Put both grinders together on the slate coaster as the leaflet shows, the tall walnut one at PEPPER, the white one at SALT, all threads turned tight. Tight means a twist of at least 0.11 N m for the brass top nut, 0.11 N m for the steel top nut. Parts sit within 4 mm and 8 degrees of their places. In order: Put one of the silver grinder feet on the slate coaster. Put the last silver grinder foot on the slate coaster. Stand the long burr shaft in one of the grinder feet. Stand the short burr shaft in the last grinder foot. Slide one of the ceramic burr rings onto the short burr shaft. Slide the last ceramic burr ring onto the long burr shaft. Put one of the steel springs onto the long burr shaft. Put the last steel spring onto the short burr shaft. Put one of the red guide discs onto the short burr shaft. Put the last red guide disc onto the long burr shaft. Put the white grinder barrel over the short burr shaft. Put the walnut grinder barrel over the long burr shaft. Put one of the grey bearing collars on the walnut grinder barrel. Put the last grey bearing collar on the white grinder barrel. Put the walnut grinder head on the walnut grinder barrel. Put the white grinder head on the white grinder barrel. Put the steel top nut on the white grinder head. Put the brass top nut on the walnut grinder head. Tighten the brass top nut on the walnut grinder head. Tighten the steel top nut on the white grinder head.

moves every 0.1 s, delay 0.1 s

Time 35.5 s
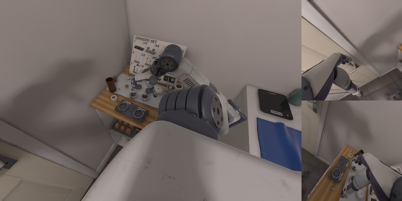C550 R489609357500600500409500541096t515488623i521606624m504606625r487607622l472604602e574606322 L392570288500600500591500458096t515512623i521394624m504394625r487393622l472396602e392519197 E435551

hold
L500501500
L499503500500500499500
L497508499499499498500
L495514498499499497500e495513500
L494520498498499495500e493518500
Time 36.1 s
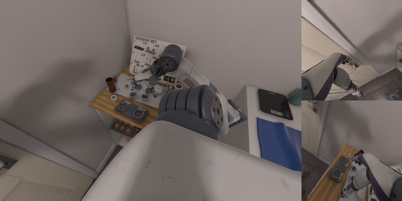C550 R489609357500600500409500541096t515488623i521606624m504606625r487607622l472604602e574606322 L392572288501600500591499458096t515512623i521394624m504394625r487393622l472396602e392520197 E435551

L493526497498498494500e491525500
L492532496497497493500e491528501
L492539494497497492500e491533500
L492545493496497490500e491538498
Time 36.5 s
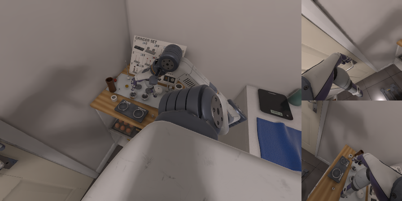C550 R489609357500600500409500541096t515488623i521606624m504606625r487607622l472604602e574606322 L390582286509600497592490461096t515512623i521394624m504394625r487393622l472396602e388529197 E435551

L494550490495496489500e492543497
L495556487494496489500e494546496
L498562483494496488500e495550494
L501567480493495487500e499554492
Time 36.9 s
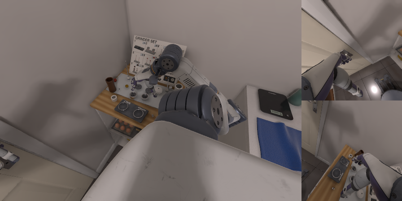C550 R489608357500600500409500541096t515488623i521606624m504606625r487607622l472604602e574606323 L387601282524597491591474467096t515512623i521394624m504394625r487393622l472396602e385546195 E435551

L505571476492495487500e502554488
L509575471491495486500e506555488
L515576468491495486500e510555485
L520577463490494486500e515557483
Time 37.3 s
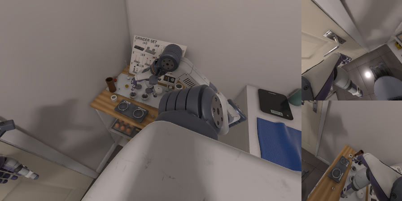C550 R489608357500600500409500541096t515488623i521606624m504606625r487607622l472604602e574606323 L389626274540590484587457475096t515512623i521394624m504394625r487393622l472396602e386568191 E435551

L527577458489495486500e519555482
L532575455488495486500e522552480
L537571452488496486500e525548479
L542567450488497487500e528545478
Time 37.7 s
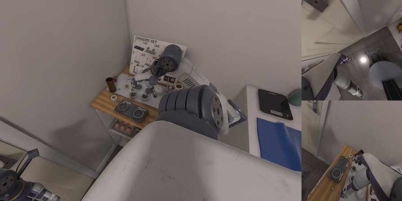C550 R489609357500600500409500541096t515488623i521606624m504606625r487607622l472604602e574606322 L401661256561575474576435492096t515512623i521394624m504394625r487393622l472396602e393590184 E435551

L546562447488497487500e530540477
L548556446488497487500e531536477
L550550446488497488500e531532477
L550543447488498489500e531528478
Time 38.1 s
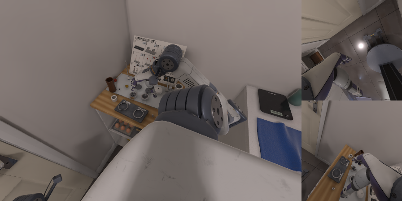C550 R489609357500600500409500541096t515488623i521606624m504606625r487607622l472604602e574606322 L420686234576556466561421507096t515512623i521394624m504394625r487393622l472396602e405607175 E435551

L549537449489499489500e530523479
L548531452490499490500e529519481
L545525455491500491500e527516482
L540519460492500492500e524512484
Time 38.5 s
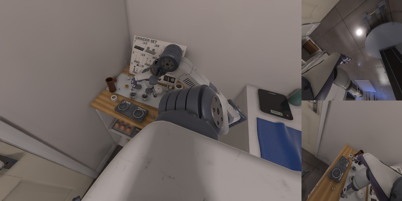C550 R489609357500600500409500541096t515488623i521606624m504606625r487607622l472604602e574606322 L440701213584538461548415521096t515512623i521394624m504394625r487393622l472396602e418617166 E435551

L535514465493500493500e521510486
L530511470494500494500e517507488
L523508477495500496500e513506491
L516505484496500497500e509504494
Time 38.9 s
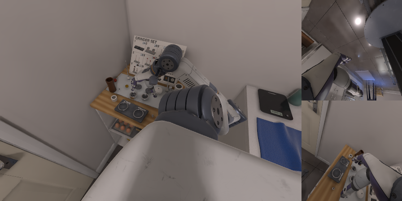C550 R489609357500600500409500541096t515488623i521606624m504606625r487607622l472604602e574606322 L455707198587524458539413530096t515512623i521394624m504394625r487393622l472396602e426621160 E435551

L509502492e505502497
L504501497
hold
hold
